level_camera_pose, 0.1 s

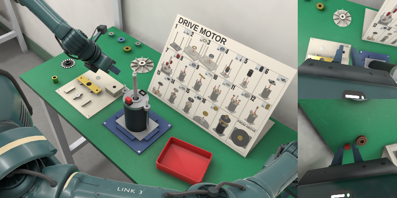R 355 758 374, 15 98 14, -68 0 73, 28. L -124 672 782, 42 82 39, 70 -2 -72, 26. Base. Camera 1587, 0 73 69, 100 0 0
R589689344515598514432500573028 L469668446542582539570498428026 B500500500

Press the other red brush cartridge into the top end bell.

R589691344515598514432500573029 L469668445
